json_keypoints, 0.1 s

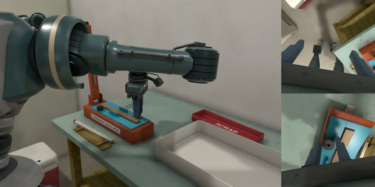R 318 -351 78, 0 0 -100, -98 18 0, 33. L 473 87 192, 0 0 -100, 0 -100 0, 110. Base. Camera -517 -463 462, 93 11 -34, 12 -99 0
{"right": {"points": [318.1, -350.7, 198.3, 344.5, -355.8, 78.4, 292.3, -346.5, 78.2]}, "left": {"points": [472.7, 86.7, 311.6, 472.6, 21.8, 191.6, 472.7, 151.8, 191.6]}, "base": [0.0, 0.0, 0.000]}

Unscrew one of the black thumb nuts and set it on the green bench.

{"right": {"points": [318.1, -350.7, 198.3, 344.0, -358.0, 78.4, 292.8, -344.2, 78.3]}, "base": [0.1, 0.0, 0.000]}
